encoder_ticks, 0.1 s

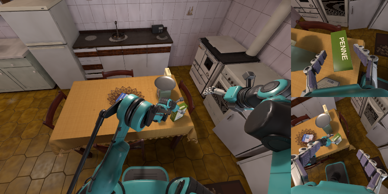R joints 37 -30 84 24 60 166, 386 -334 510, 61 -2 -79, -40 -87 -28, 116. L joints -33 49 145 22 53 147, 584 -277 147, 34 -58 -74, -86 -51 0, 91. Torso joints 148. Camera 50 -2 930, 64 0 -77, 0 -100 0
2471,1708,3004,2322,2734,3934,116,1668,2609,3696,2294,2647,3717,91,148

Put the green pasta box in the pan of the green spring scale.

2471,1708,3004,2322,2734,3934,116,1664,2652,3732,2291,2649,3721,91,148
